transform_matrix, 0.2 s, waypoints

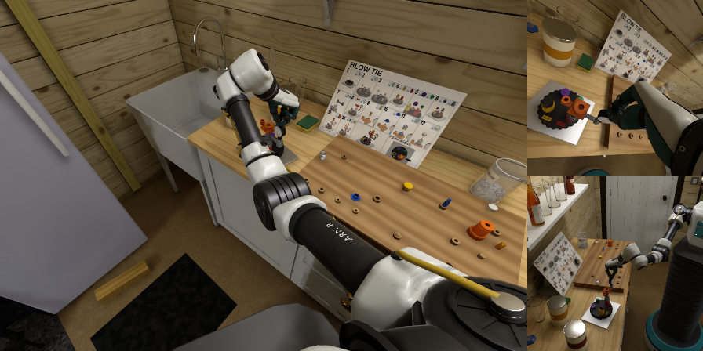R 610 -295 1122, 3 -1 -100, 20 -98 2, 0, tips 14 43 124, 23 49 125, 6 51 124, -10 41 61, -21 40 55. Base. Head -21 48. Camera 60 -28 1549, 62 -24 -74, -36 -93 0
matrix: 0.980 0.196 0.030 0.610 0.197 -0.980 -0.012 -0.295 0.027 0.018 -0.999 1.122; gripper: 0.000; thumb: 0.014 0.043 0.124; index: 0.023 0.049 0.125; middle: 0.006 0.051 0.124; ring: -0.010 0.041 0.061; little: -0.021 0.040 0.055
base: 0.000 0.000 0.000
head: -0.367 0.839

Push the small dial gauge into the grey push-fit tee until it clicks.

matrix: 0.979 0.202 0.004 0.609 0.202 -0.979 -0.002 -0.294 0.004 0.002 -1.000 1.119; thumb: 0.016 0.054 0.120; index: 0.022 0.047 0.124; middle: 0.006 0.048 0.123; ring: -0.010 0.042 0.060; little: -0.021 0.039 0.055
